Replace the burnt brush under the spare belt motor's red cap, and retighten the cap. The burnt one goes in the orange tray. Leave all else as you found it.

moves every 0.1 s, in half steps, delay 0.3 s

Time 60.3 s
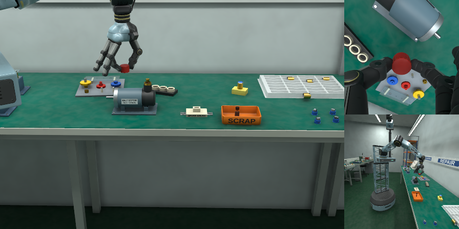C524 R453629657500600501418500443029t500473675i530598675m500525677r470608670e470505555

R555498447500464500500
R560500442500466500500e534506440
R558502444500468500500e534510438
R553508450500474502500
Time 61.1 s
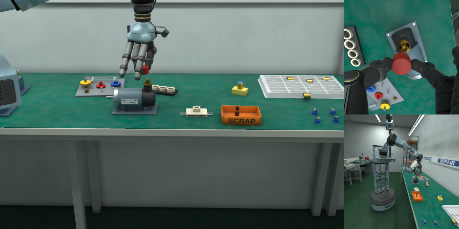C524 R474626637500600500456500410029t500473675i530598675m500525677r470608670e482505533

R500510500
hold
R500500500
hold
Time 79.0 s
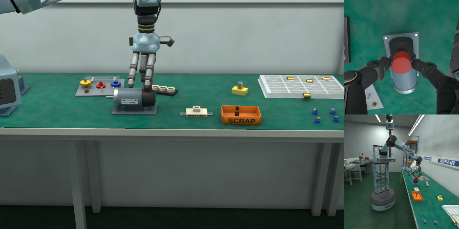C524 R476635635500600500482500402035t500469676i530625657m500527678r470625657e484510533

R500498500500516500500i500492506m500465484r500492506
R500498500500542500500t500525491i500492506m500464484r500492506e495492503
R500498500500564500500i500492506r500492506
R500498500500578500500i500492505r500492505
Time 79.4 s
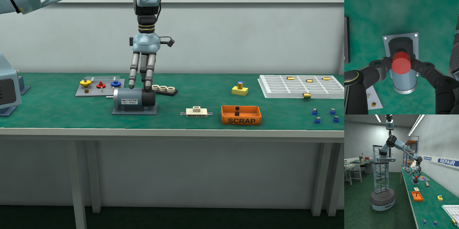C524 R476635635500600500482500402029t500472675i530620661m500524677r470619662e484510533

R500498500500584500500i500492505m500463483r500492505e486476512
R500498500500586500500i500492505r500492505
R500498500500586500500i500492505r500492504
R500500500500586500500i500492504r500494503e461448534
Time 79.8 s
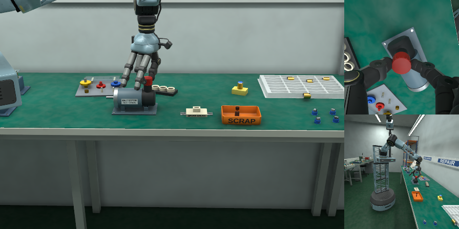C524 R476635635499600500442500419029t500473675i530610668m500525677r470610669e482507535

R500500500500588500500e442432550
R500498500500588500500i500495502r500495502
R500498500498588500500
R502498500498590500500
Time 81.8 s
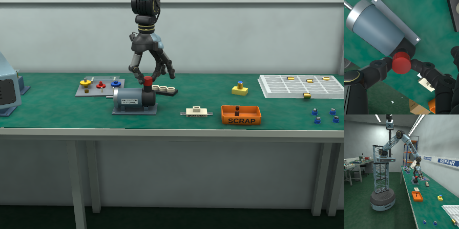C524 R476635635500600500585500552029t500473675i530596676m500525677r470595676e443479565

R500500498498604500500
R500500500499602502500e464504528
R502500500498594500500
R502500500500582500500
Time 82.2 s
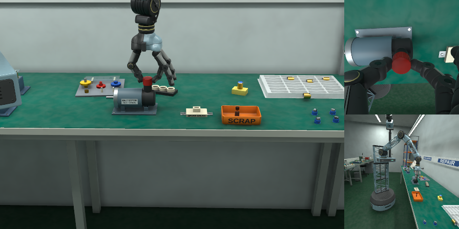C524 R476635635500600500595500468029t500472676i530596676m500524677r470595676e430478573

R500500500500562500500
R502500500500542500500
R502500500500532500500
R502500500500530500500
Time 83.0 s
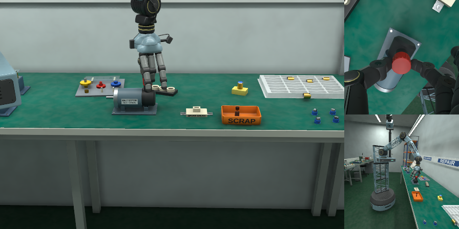C524 R476635635500600500534500406029t500473676i530596676m500524677r470595676e421479579

R502502500500512502500
R502502500500510500500
R500500500500498500500
hold
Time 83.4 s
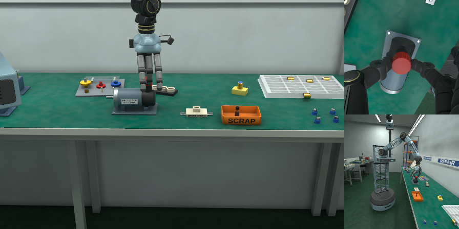C524 R476635635500600500518500402029t500473676i530596676m500524677r470595676e419480581

hold
hold
hold
R500500500500496500500t500519493i500499501m500472489
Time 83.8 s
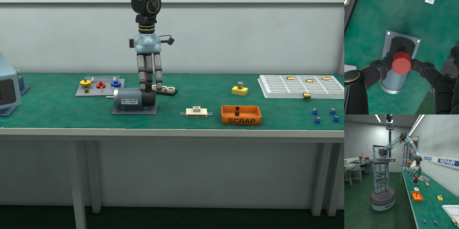C524 R476635635500600500518500402029t500473676i530596676m500524677r470595676e419480581

R500500500500490500500t500506498i500499500m500490497
Rt500499500i500500499m500500501
R502498500i500501500m500501500
R501488498t500499500i500501500
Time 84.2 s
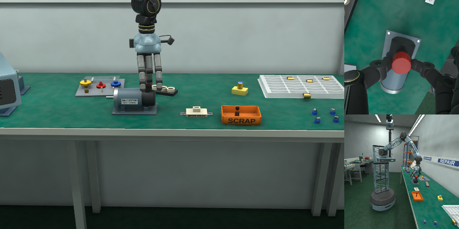C524 R476634635500600500519500402029t500473676i530596676m500525677r470595676e419480581

R500476498t500499500m500500499
R497458497t500498499m500502499
R494442493502500500500t500494500i500509495m500507500r500510495
R487436483509500496500t500491500i500517491m500510500r500519489
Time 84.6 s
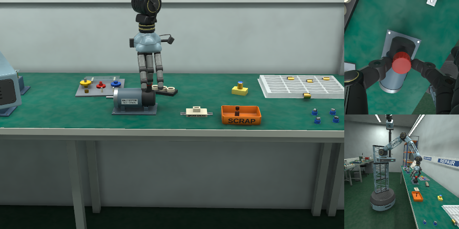C524 R477633635500600500522500402034t500470676i530596676m500527678r470595676e419478580

R480434470516502490500t500488500i500520488m500512500r500520488
R474440461521504484500t500488500i500516489m500512500r500518488
R472452462524504482500t500490500i500511491m500509500r500512491
R475462465525504483500i500508493r500507494
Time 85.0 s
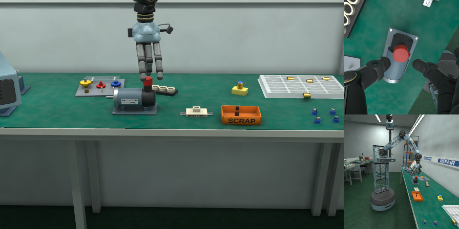C524 R475622633501600503522502402044t500466676i530604672m500532678r470604672e416470575

R479466466521504486500i500505495r500503497
R482470469516502488500i500503497r500505496
R483474475512502491500r500503497
R487480483509502494500r500503497
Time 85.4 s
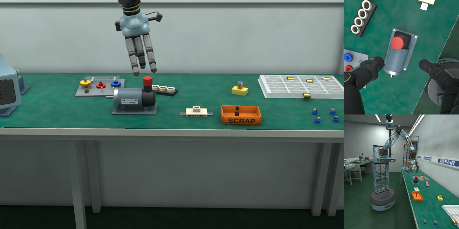C524 R470611626513597520520518404067t500454676i530621660m500544678r470621660e410453560

R493486487505502497500i500501500
R497494495
hold
R500500500
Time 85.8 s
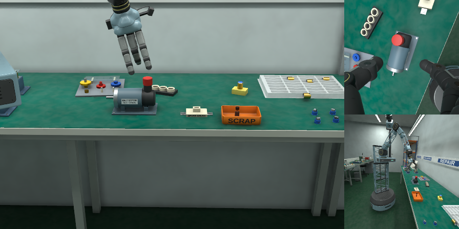C524 R467605621521593530520526406069t500453676i530624657m500545677r470623658e410445549

hold
hold
hold
hold
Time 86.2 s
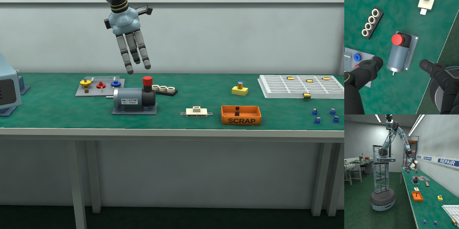C524 R466605620521593531520527406069t500453676i530625657m500545677r470624657e409445548

hold
hold
hold
hold
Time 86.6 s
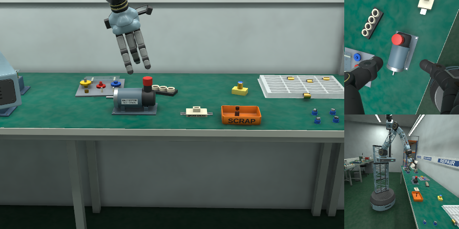C524 R466605620521593531520527406069t500453676i530625657m500545677r470624657e409444548

hold
hold
hold
hold
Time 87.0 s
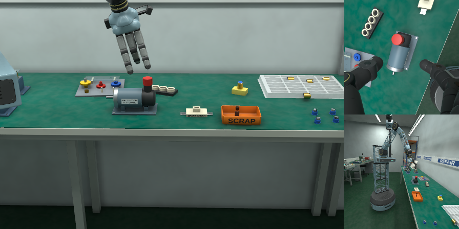C524 R466605620521593531520527406069t500453676i530625657m500545677r470624657e409444548

done
